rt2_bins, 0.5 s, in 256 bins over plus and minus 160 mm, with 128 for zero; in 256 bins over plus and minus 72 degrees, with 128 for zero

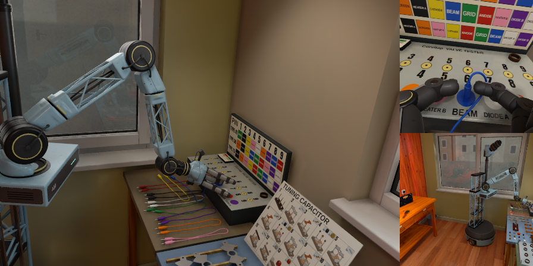R 782 325 875, 87 35 -34, 39 -92 5, 22, tips 0 -24 158, 30 124 158, 0 21 160, -30 124 157. Base. Camera 608 -1118 1631, 4 93 -35, 100 -2 8

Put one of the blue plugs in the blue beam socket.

0 127 127 125 109 165 136 218 128 128 128 128 129 127 128 128 128 128 128 128 128 128 128
